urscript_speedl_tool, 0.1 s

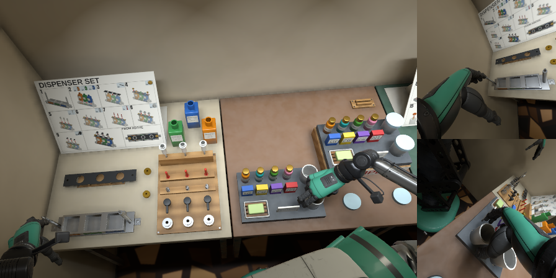R 294 980 331, -1 100 2, -95 0 -32, 73, tips 15 3 124, 24 90 125, 7 91 126, -10 40 66, -22 40 58. L -465 815 170, 0 100 1, 55 1 -83, 96, tips 15 12 123, 21 -106 124, 4 -106 125, -13 -107 122, -28 -104 102. Base. Camera 1056, -5 87 50, 100 6 0

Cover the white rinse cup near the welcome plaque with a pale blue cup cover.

speedl(in_tool([0.004, -0.024, -0.062, 0.00, 0.00, 0.00]), a=5) # right
rq_move(61) # right
set_thumb([0.000, 0.000, 0.000]) # right
set_index([0.000, 0.000, 0.000]) # right
set_middle([0.000, 0.000, 0.000]) # right
set_ring([0.000, 0.000, 0.000]) # right
set_little([0.000, 0.000, 0.000]) # right
speedl(in_tool([0.000, 0.000, 0.000, 0.00, 0.00, 0.00]), a=5) # left
rq_move(0) # left
set_thumb([0.000, 0.000, 0.000]) # left
set_index([0.000, 0.000, 0.000]) # left
set_middle([0.000, 0.000, 0.000]) # left
set_ring([0.000, 0.000, 0.000]) # left
set_little([0.000, 0.000, 0.000]) # left
set_base([0.000, 0.000, 0.00])
